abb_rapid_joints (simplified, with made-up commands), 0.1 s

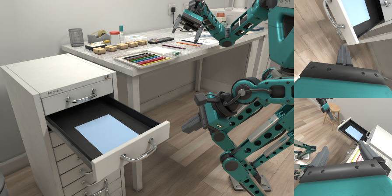R joints 25 41 -10 122 -93 76 -56, 433 -134 874, 32 80 -51, 90 -8 43, 94. L joints 20 71 -45 112 52 -33 -126, 465 293 672, 61 -31 -73, 4 -91 42, 0. Torso joints 39. Camera 559 859 1041, 4 -90 -43, -100 -4 -2
T_ROB_R: MoveAbsJ [24.9,41.3,-9.8,121.5,-93.5,76.0,-56.0], v10, fine, tool0;
T_ROB_R: g_MoveTo 94.0;
T_ROB_L: MoveAbsJ [19.6,71.4,-45.3,112.4,52.0,-33.2,-125.9], v10, fine, tool0;
T_ROB_L: g_MoveTo 0.0;
Set_torso [38.7];

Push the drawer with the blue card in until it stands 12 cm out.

T_ROB_R: MoveAbsJ [24.9,41.3,-9.8,121.5,-93.5,75.9,-56.1], v10, fine, tool0;
T_ROB_L: MoveAbsJ [21.9,64.3,-49.3,102.3,55.2,-25.3,-137.2], v500, fine, tool0;
